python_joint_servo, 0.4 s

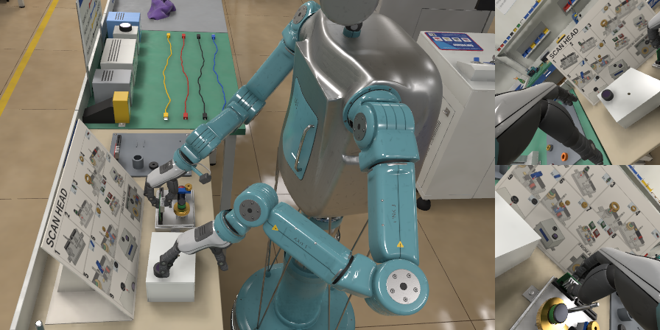R joints 35 4 -56 92 -5 -85 58, 472 5 871, 1 0 -100, 100 -3 1, 6, tips 15 37 123, 21 58 125, 3 58 125. L joints 9 59 -10 131 40 -76 37, 412 316 987, 1 0 -100, -100 6 -1, 96, tips 15 12 123, 21 -106 124, 4 -107 125. Torso joints 373. Base. Camera 478 917 1775, -19 -74 -64, -98 17 9
right.servo_j([0.603, 0.069, -0.981, 1.598, -0.080, -1.478, 1.015])
right.gripper.move(0.006)
right.move_thumb(0.015, 0.037, 0.123)
right.move_index(0.021, 0.058, 0.125)
right.move_middle(0.003, 0.058, 0.125)
left.servo_j([0.152, 1.027, -0.173, 2.289, 0.702, -1.334, 0.647])
left.gripper.move(0.096)
left.move_thumb(0.015, 0.012, 0.123)
left.move_index(0.021, -0.106, 0.124)
left.move_middle(0.004, -0.107, 0.125)
torso.move(0.373)
base.move(0.000, 0.000, 0.000)

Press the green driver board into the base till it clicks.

right.servo_j([0.598, 0.068, -0.984, 1.575, -0.081, -1.464, 1.017])
right.gripper.move(0.000)
right.move_thumb(0.024, 0.087, 0.087)
right.move_index(0.019, 0.024, 0.104)
right.move_middle(0.005, 0.038, 0.114)
left.servo_j([0.160, 1.025, -0.176, 2.283, 0.706, -1.335, 0.643])
